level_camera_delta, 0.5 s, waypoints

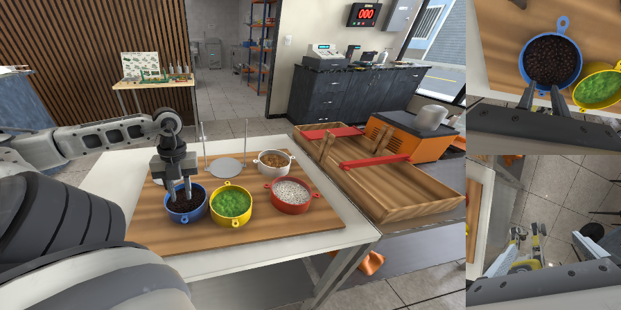R 373 87 -71, 0 100 0, 71 0 -70, 110. L -145 377 342, 3 98 -18, 99 0 16, 30. Base. Head 44 35. Camera 473, 0 57 82, 100 0 0

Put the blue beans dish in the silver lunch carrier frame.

L458506516500500500500 B500500500 E499500
